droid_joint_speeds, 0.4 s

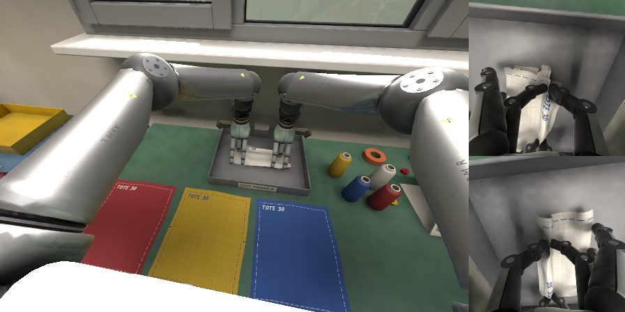R joints 104 4 -128 59 -64 30 -32, 661 -92 833, 0 0 -100, -100 0 0, 0, tips 0 -7 144, 23 78 145, 0 11 145, -23 77 145. L joints 103 1 -128 57 -64 30 -32, 662 76 831, 0 1 -100, 100 1 0, 0, tips 0 12 144, 23 -86 142, 0 -6 144, -23 -78 145. Torso joints 650. Base. Camera 134 13 1374, 65 11 -75, 16 -99 0

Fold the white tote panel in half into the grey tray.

[-0.01, -0.02, -0.01, -0.05, 0.00, 0.02, -0.02, 0.91, 0.000, -0.087, 0.029, 0.000, 0.043, -0.025, 0.000, 0.096, 0.043, 0.000, 0.046, -0.027, -0.01, -0.02, -0.01, -0.04, 0.00, 0.02, -0.02, 0.90, 0.000, 0.077, 0.026, 0.000, -0.029, -0.023, 0.000, -0.102, 0.047, 0.000, -0.047, -0.028, 0.000, 0.000, 0.000, 0.000]
